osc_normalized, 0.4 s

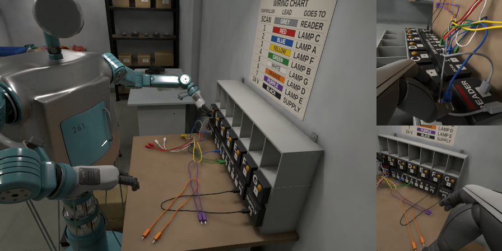R 362 -199 295, -24 46 -85, 82 57 8, 96, tips 15 -12 123, 21 106 124, 4 106 125. L 387 610 162, 58 34 -74, -51 86 0, 4, tips 17 -34 124, 16 -61 125, 7 -44 69. Base. Camera 683 -536 692, -30 84 -46, 93 36 3

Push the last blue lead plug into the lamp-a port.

[0.000, 0.000, 0.000, 0.000, 0.000, 0.000, -1.00, 0.000, 0.000, 0.000, 0.000, 0.000, 0.000, 0.000, 0.000, 0.000, -0.046, -0.027, 0.033, 0.265, -0.447, -0.021, 0.74, -0.004, 0.007, -0.001, -0.003, -0.003, -0.001, -0.003, 0.005, 0.013, 0.000, 0.000, 0.000]
